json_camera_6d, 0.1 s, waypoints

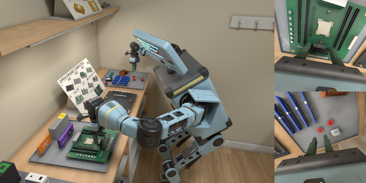R -26 -195 1704, -2 87 49, 35 -46 82, 24. L -206 245 1021, -2 87 50, 17 -49 86, 64. Base. Camera 786, 2 -87 -50
{"right": {"position": [-0.026, -0.195, 1.704], "rotation": [-0.935, -0.190, 0.298, 0.353, -0.456, 0.817], "gripper": 0.024}, "left": {"position": [-0.206, 0.245, 1.021], "rotation": [-0.986, -0.099, 0.134, 0.165, -0.486, 0.858], "gripper": 0.064}, "base": [0.000, 0.000, 0.000]}

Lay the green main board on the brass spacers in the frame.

{"right": {"position": [-0.026, -0.195, 1.703], "rotation": [-0.936, -0.188, 0.299, 0.353, -0.456, 0.817], "gripper": 0.024}, "left": {"position": [-0.206, 0.261, 1.028], "rotation": [-0.986, -0.102, 0.133, 0.166, -0.486, 0.858], "gripper": 0.064}, "base": [0.000, 0.000, 0.000]}
